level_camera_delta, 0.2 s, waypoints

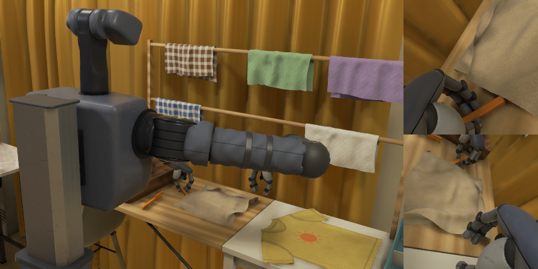R 227 568 1279, 0 100 0, -59 0 81, 32, tips 15 23 124, 24 70 125, 6 70 125, -10 40 66, -21 39 59. L -55 666 1490, 0 100 0, -92 0 -39, 10, tips 16 -36 123, 24 -60 124, 6 -61 124, -10 -43 56, -22 -42 51. Base. Camera 680, 1 28 96, 100 -4 0

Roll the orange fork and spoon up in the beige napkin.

R500499501500500500501t500500500i500501500m500500500r500500500l501500500 L496500508500507500490t501488496i499507498m499505498r500500500l501501500 B500500500
